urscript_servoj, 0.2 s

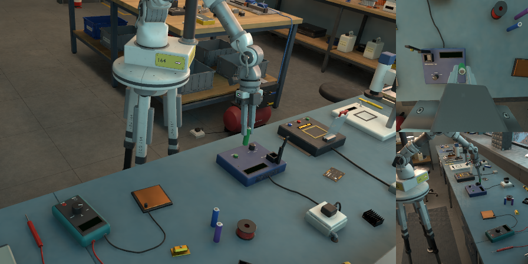R joints -31 53 23 85 -34 37 31, 451 436 189, 17 13 -98, 62 -79 0, 17. Torso joints 403. Camera 1533 359 783, -86 -7 -50, -14 98 11
servoj([-0.5391, 0.9172, 0.4083, 1.4809, -0.5877, 0.6489, 0.5437])
rq_move(202)
set_torso([0.403])

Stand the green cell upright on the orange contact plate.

servoj([-0.4191, 0.9075, 0.4329, 1.5109, -0.6090, 0.6382, 0.5157])
rq_move(255)
